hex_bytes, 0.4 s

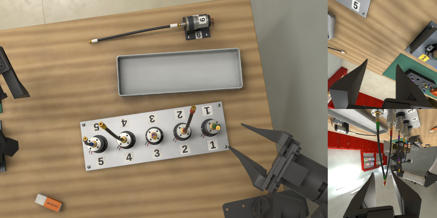R 138 606 8, -83 26 50, -47 19 -86, 44. L -319 693 84, 2 98 20, -91 10 -41, 75. Camera 1642, 0 99 10, 100 0 0

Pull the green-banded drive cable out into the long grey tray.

8437EF9687E58567F869D800800800800800800000
